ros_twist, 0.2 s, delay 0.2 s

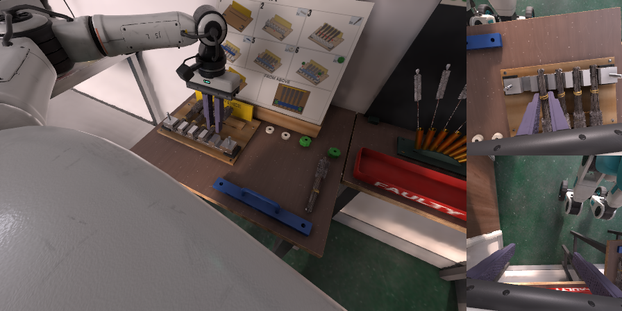R 330 -345 224, 0 0 -100, 0 100 0, 128. L 436 356 47, -7 -1 -100, -20 98 0, 18. Base. Head 38 52. Camera 130 46 452, 49 38 -78, 62 -79 0

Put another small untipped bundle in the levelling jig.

right_twist: {linear: {x: 0.000, y: 0.000, z: 0.000}, angular: {x: 0.00, y: 0.00, z: 0.00}}
right_gripper: {position: 0.128}
left_twist: {linear: {x: 0.015, y: 0.001, z: -0.013}, angular: {x: 0.00, y: 0.00, z: 0.00}}
left_gripper: {position: 0.000}
cmd_vel: {linear: {x: 0.000, y: 0.000}, angular: {z: 0.00}}
head: {pan: 0.00, tilt: 0.00}
